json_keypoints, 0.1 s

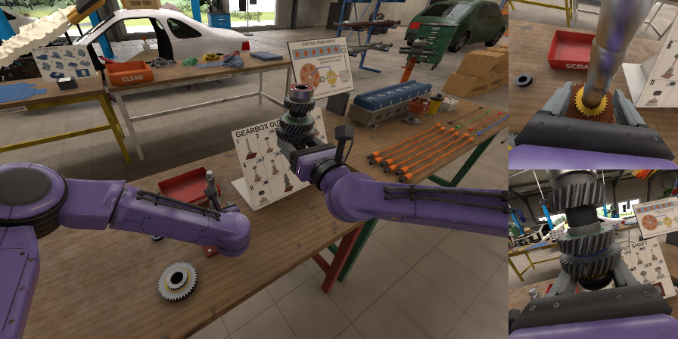R 599 -73 353, 91 40 2, 40 -92 0, 58. L 579 140 107, 76 37 -53, 43 -90 0, 74. Base. Camera 140 3 619, 78 3 -62, 4 -100 0
{"right": {"points": [489.5, -121.4, 350.3, 583.7, -37.5, 353.2, 614.9, -108.5, 353.3]}, "left": {"points": [486.9, 96.4, 170.8, 599.0, 98.1, 107.1, 558.1, 182.9, 107.1]}, "base": [0.0, 0.0, 0.000]}

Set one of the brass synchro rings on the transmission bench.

{"right": {"points": [484.8, -120.6, 357.3, 581.8, -43.5, 361.8, 607.2, -101.1, 361.9]}, "left": {"points": [482.9, 97.2, 172.3, 595.1, 98.8, 108.9, 554.3, 183.7, 108.8]}, "base": [0.3, 0.0, 0.000]}
